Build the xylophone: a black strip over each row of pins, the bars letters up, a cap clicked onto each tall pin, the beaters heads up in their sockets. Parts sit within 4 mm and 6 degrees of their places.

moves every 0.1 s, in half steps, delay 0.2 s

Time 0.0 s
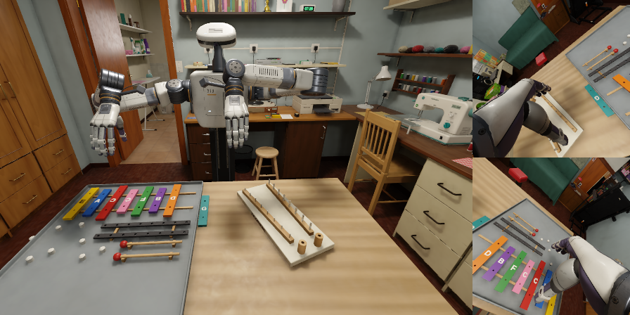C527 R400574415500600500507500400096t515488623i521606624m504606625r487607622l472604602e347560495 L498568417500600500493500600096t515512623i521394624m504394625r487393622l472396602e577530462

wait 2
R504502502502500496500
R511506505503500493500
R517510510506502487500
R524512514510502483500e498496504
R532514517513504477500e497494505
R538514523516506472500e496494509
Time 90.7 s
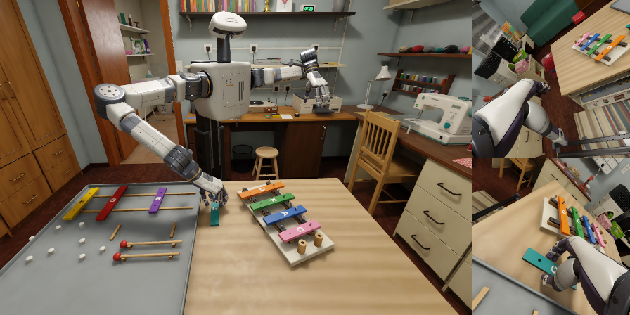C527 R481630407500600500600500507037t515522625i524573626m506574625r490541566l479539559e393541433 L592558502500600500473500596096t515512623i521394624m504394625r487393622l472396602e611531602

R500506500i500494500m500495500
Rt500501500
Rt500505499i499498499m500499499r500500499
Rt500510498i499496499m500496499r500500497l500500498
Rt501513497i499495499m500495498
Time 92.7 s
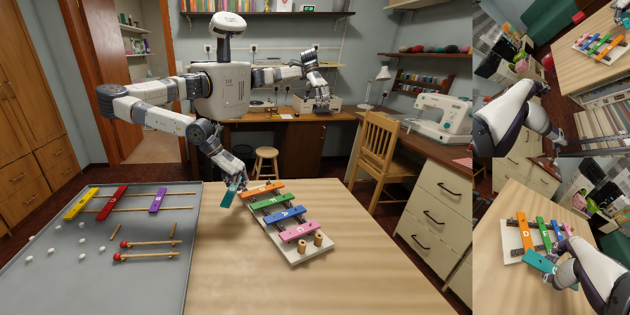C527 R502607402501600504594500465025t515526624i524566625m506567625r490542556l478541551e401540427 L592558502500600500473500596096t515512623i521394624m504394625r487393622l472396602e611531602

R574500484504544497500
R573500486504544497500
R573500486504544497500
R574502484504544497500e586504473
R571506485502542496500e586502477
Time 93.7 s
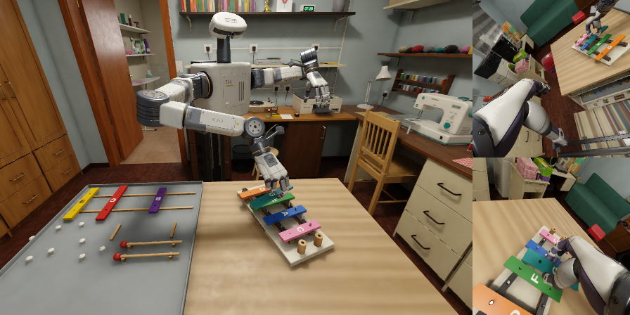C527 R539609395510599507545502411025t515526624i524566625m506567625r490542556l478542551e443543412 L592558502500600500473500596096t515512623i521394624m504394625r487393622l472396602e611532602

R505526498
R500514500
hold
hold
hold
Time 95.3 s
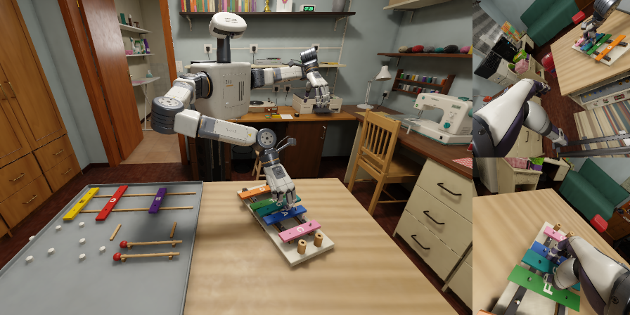C527 R543619394510599509539505408025t515526624i524566625m506567625r490542556l478542551e448548412 L592558502500600500473500596096t515512623i521394624m504394625r487393622l472396602e611532602

Ri499495499r500501499
R500502500t500506499i500498500m500497500r500501500
Rt500499500i500501500m500501500r500499500
Rt500497500i500502500m500502500r500499500
Rt500496500i500504500m500504500
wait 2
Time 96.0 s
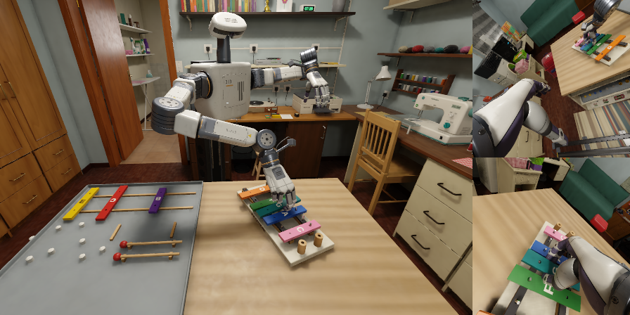C527 R543619394510599509539505408029t515524625i524568625m506568625r490542556l478542551e448548412 L592558502500600500473500596096t515512623i521394624m504394625r487393622l472396602e611532602

Rm500504501
Ri500503500
R501494498m500504501
R501484498m500505501
R498478504499500502500
R496480513496500505500i500499500m500499500r500499504l500499501
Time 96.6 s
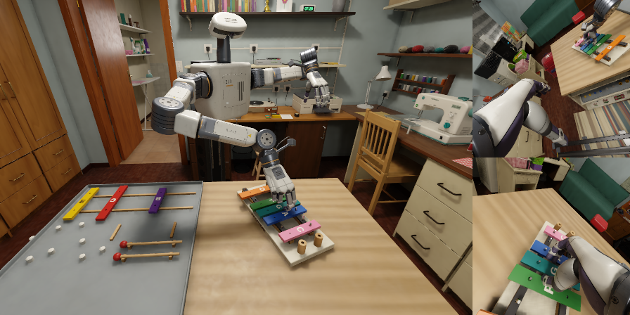C527 R543619394510599509539505408034t515521625i524571625m506571625r490542556l478542551e448548412 L592558502500600500473500596096t515512623i521394624m504394625r487393622l472396602e611532602

R493490523492500507500i500499500l501498505e507488499
R493502528490498511500r500499507l500499504e512490499
R494514522490498511500l500499503
R497524512491500509500r500500504l500500502
R499512506495500506500r500500502
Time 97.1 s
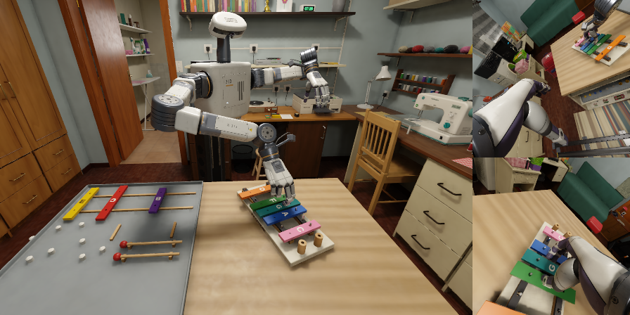C527 R542616398504600504539502408035t515521625i524571625m506572625r490540562l478540555e450546412 L592558502500600500473500596096t515512623i521394624m504394625r487393622l472396602e611532602

R499486502r500500502l500500502
R491456500499498502500
R475440501500496500500i500501500m500501500l500500502
R445442503500488500500t500499500i500502500m500502500
R412452502500480500500l501500501e394472509
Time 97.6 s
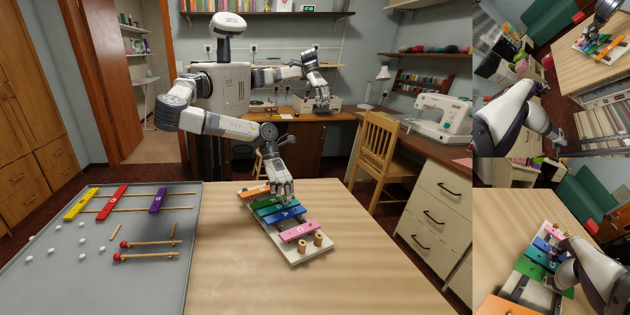C527 R541615399500600501539500408035t515521625i524571625m506572625r490540565l478540558e450545412 L592558502500600500473500596096t515512623i521394624m504394625r487393622l472396602e611532602

R390470503500476500500e369476519
R380480505500474500500
R379490507500474500500l500499501
R378494504502472501500
R378500504502472501500
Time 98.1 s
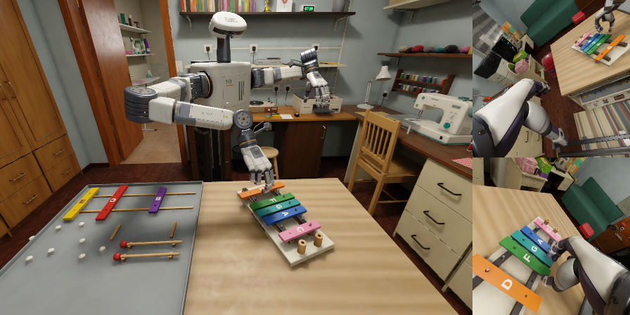C527 R520605400501600500553500415038t515520625i524573625m506574625r490540566l479540559e425539415 L592558502500600500473500596096t515512623i521394624m504394625r487393622l472396602e611532602

R378500504500472500500
R378500506500472500500
R378500504500472500500
R378500504502472501500
R377502503500472500500e420502608
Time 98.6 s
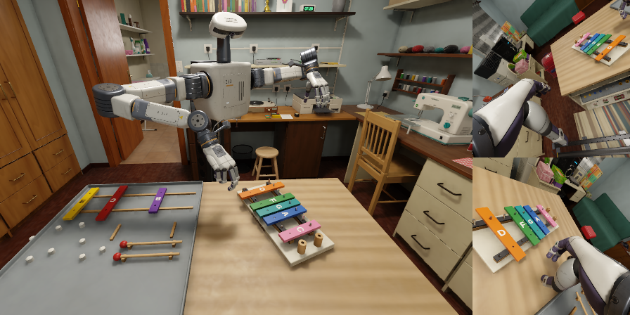C527 R491604401500600500571500430038t515520625i524573625m506574625r490540566l478539560e392540434 L592558502500600500473500596096t515512623i521394624m504394625r487393622l472396602e611532602

R378500504500472500500e429502606
R378500504500472500500e444502599
R377500503499472502500e456502592
R378502504499472502500e467512582
R378502504502472501500
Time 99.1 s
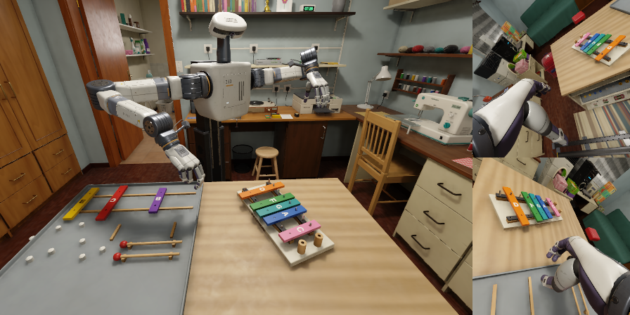C527 R461604402501600500586500448038t515520625i524573625m506574625r490540566l478539560e373540460 L592558502500600500473500596096t515512623i521394624m504394625r487393622l472396602e611531602

R380500505502472501500
R378500504500470500500
R380500505499470502500
R378502504499472502500
R378504504500472500500e498518519
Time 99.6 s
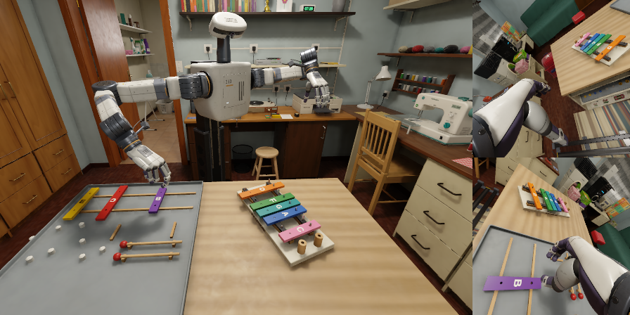C527 R428604404501600500596500472038t515520625i524573625m506574625r490540566l478539560e367544479 L592558502500600500473500596096t515512623i521394624m504394625r487393622l472396602e611532602

R378512504502472501500e500518509
R381520503502472501500
R390536503501474503500
R399552503499476502500
R423564503499482502500
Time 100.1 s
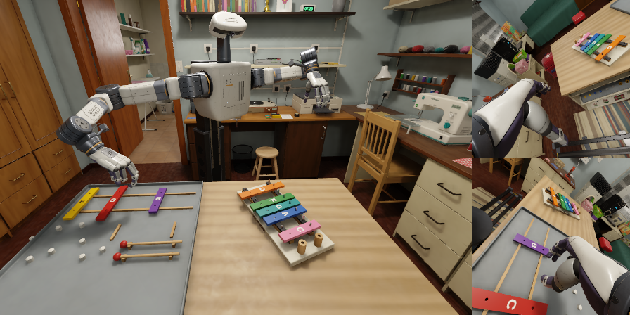C527 R398606405501600500600499494038t515520625i524573625m506574625r490540566l478539560e367547481 L592558502500600500473500596096t515512623i521394624m504394625r487393622l472396602e611531602

R450568503499488502500
R475562501
R489550499
R498530499
hold
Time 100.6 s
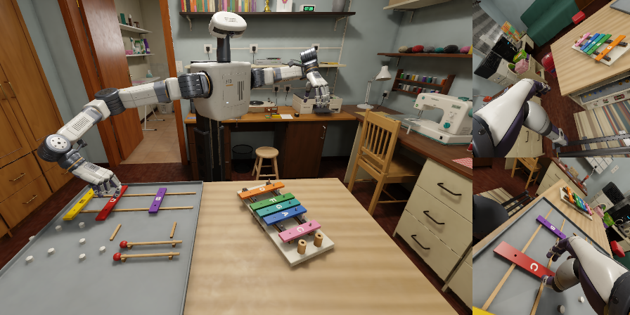C527 R384621405500600500600500506038t515520625i524573625m506574625r490540566l478539560e368552477 L592558502500600500473500596096t515512623i521394624m504394625r487393622l472396602e611531602

R500502500
hold
hold
R501510498
R501520498
R501526498
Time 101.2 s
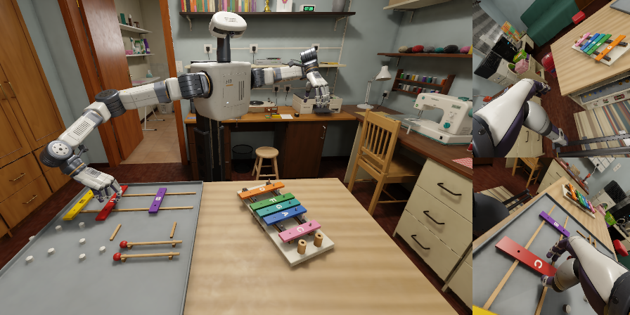C527 R384624405500600500600500506038t515520625i524573625m506574625r490540566l478539560e368552476 L592558502500600500473500596096t515512623i521394624m504394625r487393622l472396602e611531602

R500522500502498501500t500506500i500494500m500494500
R500516500i500490500m500490500
R500510500500500500500t500506500i500495500m500495500
Rt500502500i500498500m500495500
Rt500506498m500499499l500500499
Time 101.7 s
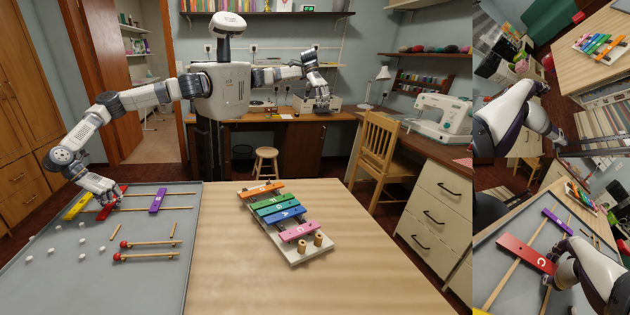C527 R384629405500600501600500506029t515524625i524568625m506569626r490540566l478539560e369554474 L592558502500600500473500596096t515512623i521394624m504394625r487393622l472396602e611531602

Rt501510497i499496499m500497498r500500498l501501498
R500502500t501513497i499495499m500496498r500500497l501501497
Rm500495498r500500497
R500492500i499494498m500494498r500500497l501500497
R500474500r500500497
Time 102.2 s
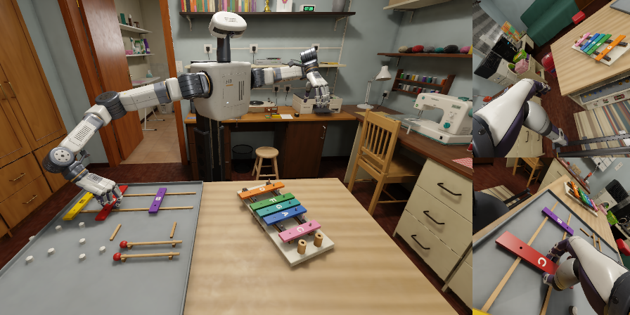C527 R384629405500600500600500506026t515526624i524567626m506567625r490540564l479540557e369554474 L592558502500600500473500596096t515512623i521394624m504394625r487393622l472396602e611531602

R504452502500498500500r500500497l500500498
R512432503500496500500r500500497l500500498
R532424507500488500500
R562424510498476499500r500501497l500501498
R587438513498466499500
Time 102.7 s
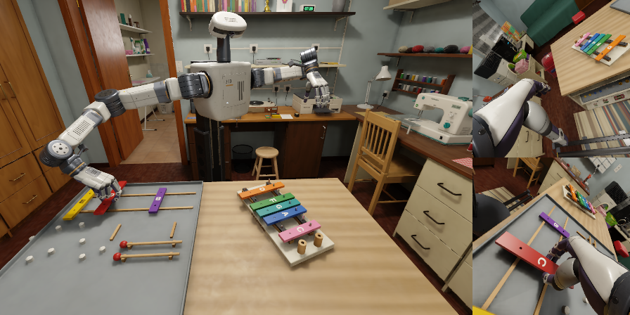C527 R385619405500600500600500508026t515526624i524567625m507567625r490540559l479540554e368550477 L592558502500600500473500596096t515512623i521394624m504394625r487393622l472396602e611531602

R600456517498460499500
R607476518498458499500r500501499l500501499
R609488519498458499500
R609496519499458497500
R609498519499458497500r499501499l500501499e516504452
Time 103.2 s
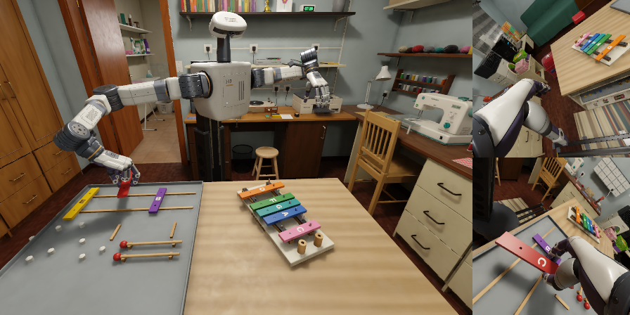C527 R407608409500600498593501537026t515526624i524567625m507567625r490541557l478541552e368546473 L592558502500600500473500596096t515512623i521394624m504394625r487393622l472396602e611531602

R607498518499458497500
R607498518499458497500
R609500519499458497500
R609500519499458497500
R607500518499460497500
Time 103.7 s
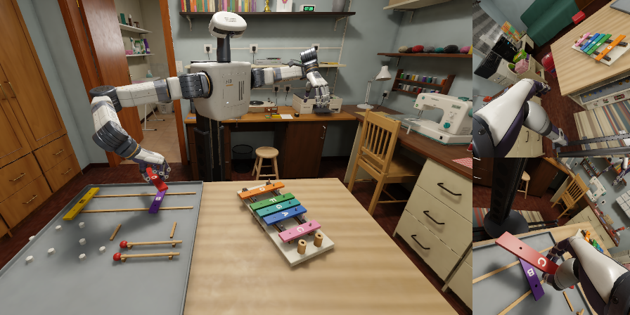C527 R434607413502600497574500568026t515526624i524567625m507567625r490542556l478542551e374545459 L592558502500600500473500596096t515512623i521394624m504394625r487393622l472396602e611531602

R607500518497458496500
R607500518497458496500
R607500518499458497500
R607500518499460497500
R609500519499458497500
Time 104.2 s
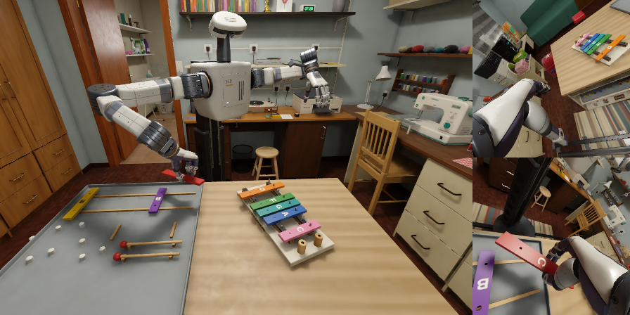C527 R460607418505600497546501589026t515526624i524567625m507567625r490542556l478542551e388540438 L592558502500600500473500596096t515512623i521394624m504394625r487393622l472396602e611531602

R609498517499458497500
R609498517499458497500e611482429
R607500518500458496500e619482437
R607500518500458496500e625484447
R607500518500458496500e630490456
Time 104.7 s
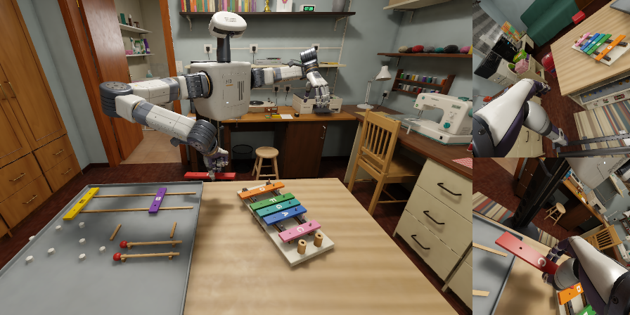C527 R487607422508600498512501599025t515526624i524567625m507567625r490542556l478542551e414536420 L592558502500600500473500596096t515512623i521394624m504394625r487393622l472396602e611531602

R607502518499458497500e629494466
R608504516500460496500e631498476
R603512516499460497500
R592518515499464497500
R577528515501470498500
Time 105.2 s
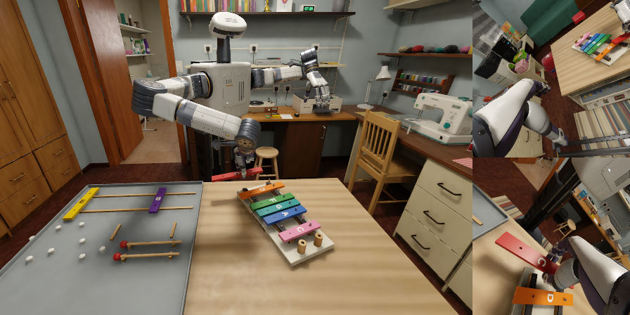C527 R511608426510599502480501598025t515526624i524567625m507567625r490542556l478542551e439534412 L592558502500600500473500596096t515512623i521394624m504394625r487393622l472396602e611532602

R556534509501480498500
R530536503501488498500
R511528501
hold
hold
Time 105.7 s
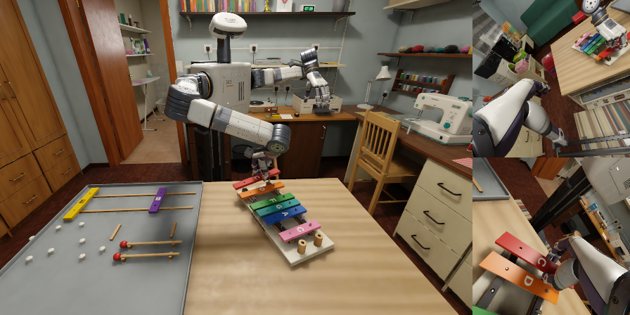C527 R528614429511599505458500591025t515526624i524567625m507567625r490542556l478542551e461539412 L592558502500600500473500596096t515512623i521394624m504394625r487393622l472396602e611532602

hold
hold
hold
R500500500499502502500
R500502500
R500506500e502496501
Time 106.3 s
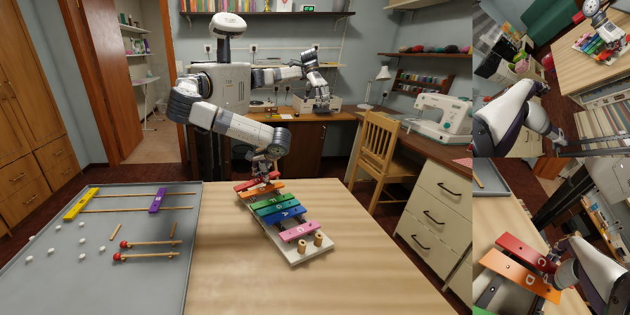C527 R528616429511599504458501591025t515526624i524567625m507567625r490542556l478542551e462540412 L592558502500600500473500596096t515512623i521394624m504394625r487393622l472396602e611532602

R500510500e502498501
R500510500
R500510500
R500508500
R500506500
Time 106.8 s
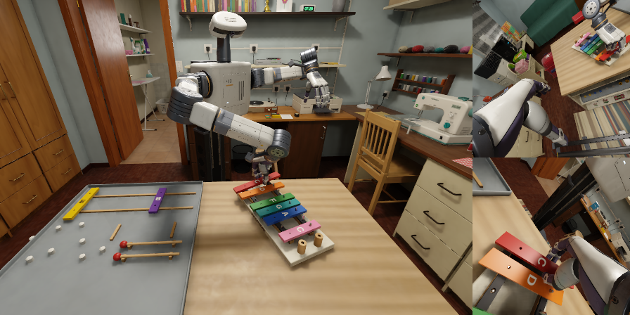C527 R528618429510599504459501591025t515526624i524567625m507567625r490542556l478542551e463540413 L592558502500600500473500596096t515512623i521394624m504394625r487393622l472396602e611531602

hold
R500500500
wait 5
Rt501509498i500496499m499496499r500501500
Rt500503500i500499500m500499500
Rt500499500i500501500m500501500r500499500
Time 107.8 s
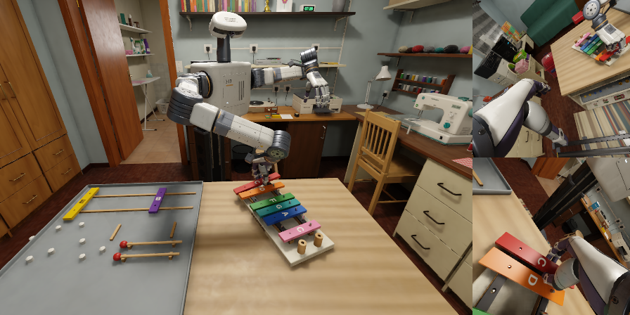C527 R528619429510599504459501591026t515526624i524567625m506567625r490542556l478542551e463541413 L592558502500600500473500596096t515512623i521394624m504394625r487393622l472396602e611531602

Rt500497500i500503500m500503500r500499500
Rt500496500i500503500m500503500
hold
hold
hold
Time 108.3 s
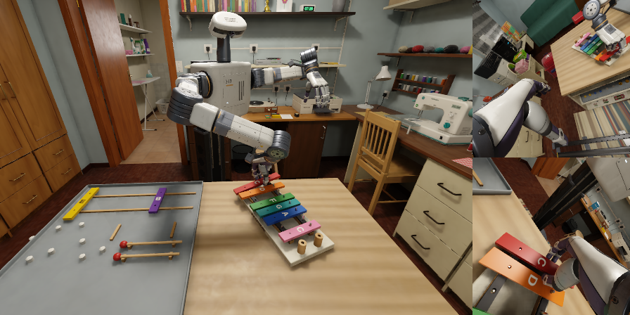C527 R528619429510599504459501591032t515523624i524570625m506570625r490542556l478542551e463541413 L592558502500600500473500596096t515512623i521394624m504394625r487393622l472396602e611531602

R500498500
R500490500
R501480498m500501500r500500501l500499501
R503478493498500504500r500499504l501497503
R507482486497500507500i500501500l501497504
R512494479497500510500r500499507l501499505
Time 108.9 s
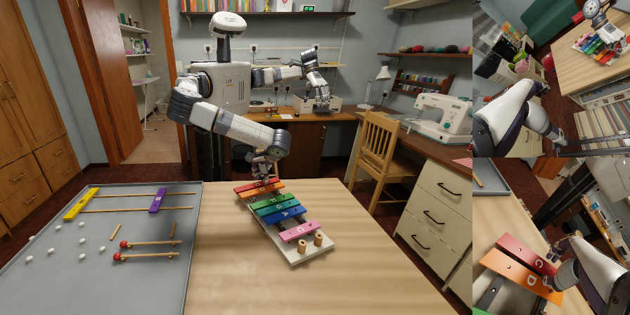C527 R528617429510599504459501591034t515522625i524571625m506571625r490542556l478542551e462540412 L592558502500600500473500596096t515512623i521394624m504394625r487393622l472396602e611531602

R514506476497500512500l500500503
R510520483497500512500r500500504l500500502
R505522494496500509500r500500502l500500502
R503502499497500505500r500500502
R498472499
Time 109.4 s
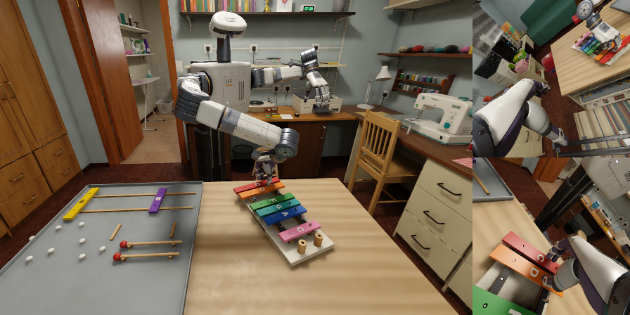C527 R530617424503600502459500591035t515521625i524572625m506572625r490540564l478539557e469540414 L592558502500600500473500596096t515512623i521394624m504394625r487393622l472396602e611531602

R483446499499506502500l501500501e472466493 Le500500500
R461438499500512500500t500499500i500502500m500502500e445456489
R427446496500522500500l500500501
R397460493500532500500l500500501
R380476491500538500500
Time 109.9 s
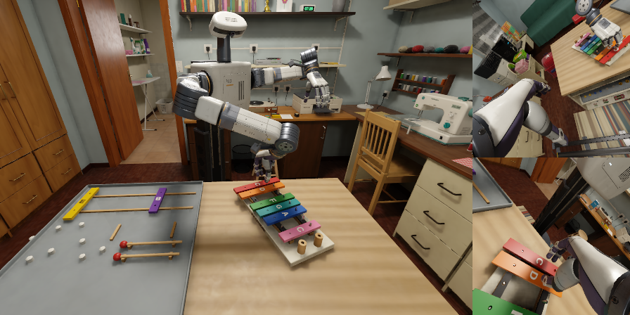C527 R527610424500600500462500592035t515521625i524572625m506572625r490540566l479539559e465536413 L592558502500600500473500596096t515512623i521394624m504394625r487393622l472396602e611531602

R376486491500540500500
R375494493502540501500e348500525
R375496493502540501500e349506538
R376498494500540500500e353514552
R375500493500540500500e362520565
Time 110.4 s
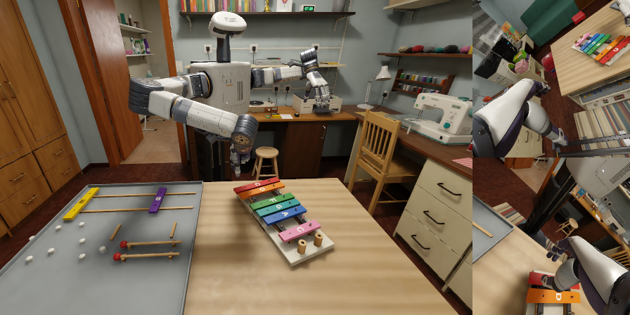C527 R496604422500600500495500600038t515521625i524573625m506573625r490540566l479539560e423533416 L592558502500600500473500596096t515512623i521394624m504394625r487393622l472396602e611531602

R375502493502540501500
R376500491502538501500
R377500492500538500500
R376500494499540502500
R375500493499540502500e415536603
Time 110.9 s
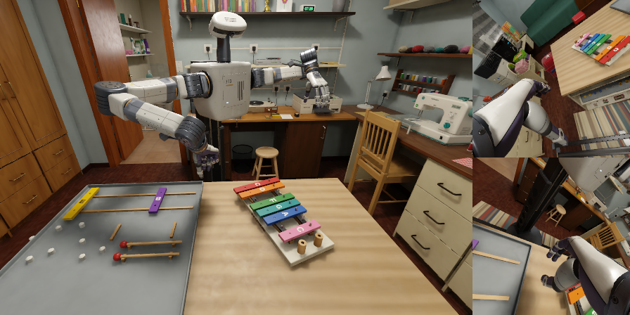C527 R465603420501600500528499596038t515521625i524573625m506573625r490540566l479539560e390540436 L592558502500600500473500596096t515512623i521394624m504394625r487393622l472396602e611531602

R373500492501540503500e428536603
R376500491502540501500
R376502491500540500500
R377502492500538500500
R376500491499538502500e470516581
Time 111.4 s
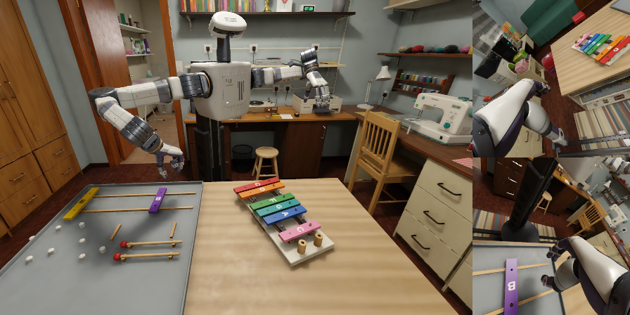C527 R438603419501600500556500583038t515521625i524573625m506573625r490540566l479539560e375546456 L592558502500600500473500596096t515512623i521394624m504394625r487393622l472396602e611531602

R376500491501540503500e478512569
R376500491499540502500e483510563
R375500493500540500500e488506554
R376500494499538502500
R375502493499540502500
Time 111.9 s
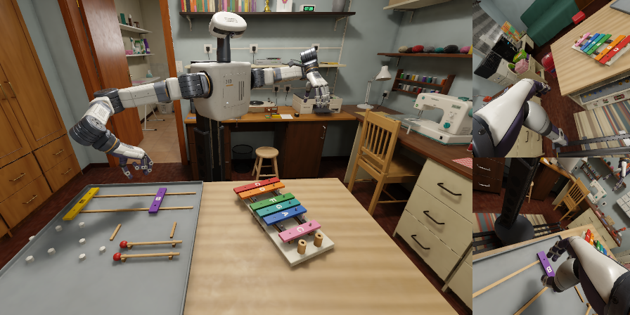C527 R407603417501600500581499559038t515521625i524574625m506573625r490540566l479539560e368550476 L592558502500600500473500596096t515512623i521394624m504394625r487393622l472396602e611531602

R376506491499540502500
R377514492502538501500
R380524491502538501500
R389540491499536502500
R403556494499530502500
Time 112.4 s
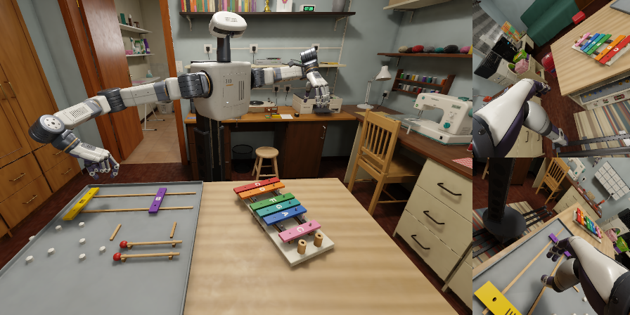C527 R373605416501600500596499526038t515521625i524574625m506573625r490540566l479539560e367550482 L592558502500600500473500596096t515512623i521394624m504394625r487393622l472396602e611531602

R429568495499522502500
R458570495499512502500
R482560496499506502500
R495544497
R500524500
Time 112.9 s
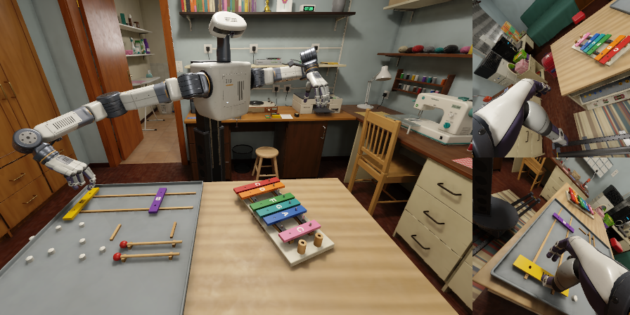C527 R355620415501600500600499506038t515521625i524574625m506573625r490540566l479539560e369556477 L592558502500600500473500596096t515512623i521394624m504394625r487393622l472396602e611531602

hold
hold
hold
R499510497
R499520497502500501500
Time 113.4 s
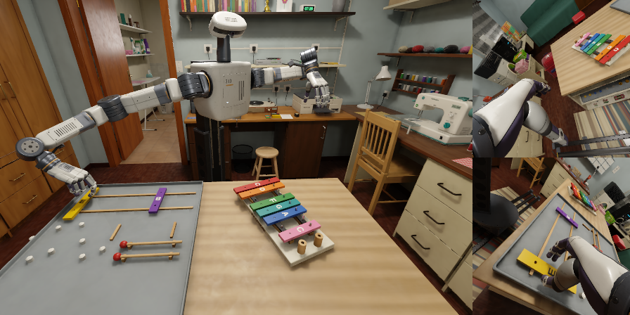C527 R355624414500600500600500506038t515521625i524574625m506573625r490540566l479539560e369557476 L592558502500600500473500596096t515512623i521394624m504394625r487393622l472396602e611531602

R501526498
R501522498t500506500i500494500m500495500
R501516498i500490500
R500510500t500506500i500495500m500495500
Rt500505500i500498500m500495500
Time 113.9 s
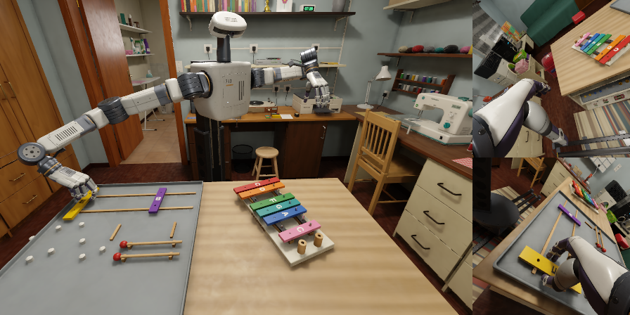C527 R355629414500600501600500506029t515525625i524569625m506570625r490540566l479539560e371559474 L592558502500600500473500596096t515512623i521394624m504394625r487393622l472396602e611531602

Rt500500499i499501500m500495500
Rt501504499i499496499m500498499
Rt501509498i499494499m500497498r500500497l500500498
Rt501514497i499493499m500497498l501500497
R501492498m500496498r500500497
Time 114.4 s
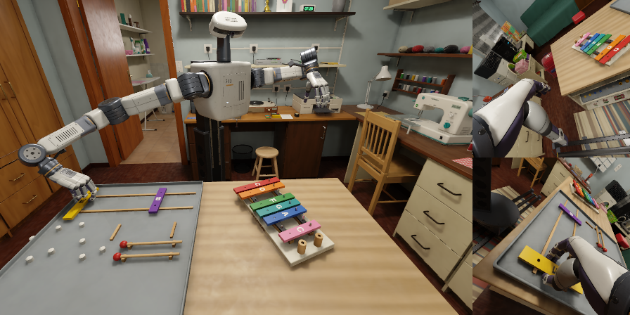C527 R355629414500600500600500506027t515525624i523567625m506567625r490540566l479539560e371560474 L592558502500600500473500596096t515512623i521394624m504394625r487393622l472396602e611531602

R501474498m499495498r500500497l501501497
R504454500i500493498r500500497
R511434501500502500500r500500497l500500498
R530426501500506500500r500500497l500500498
R560426500500512500500
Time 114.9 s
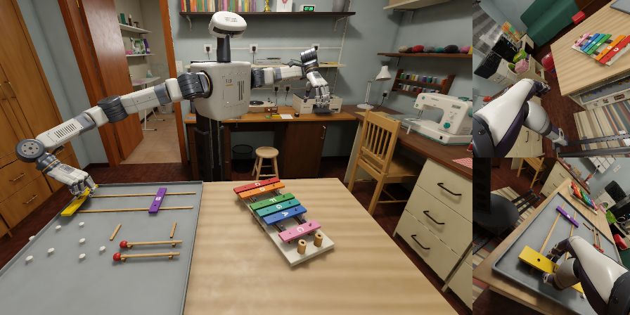C527 R356621414500600501600500505025t515526624i524566626m506567625r490540561l479540555e369556476 L592558502500600500473500596096t515512623i521394624m504394625r487393622l472396602e611531602

R589438500502518501500r500501497l500501498
R605456499502520501500
R614472497503522499500
R621484498501524498500r500501499l500501499
R621494498503524499500
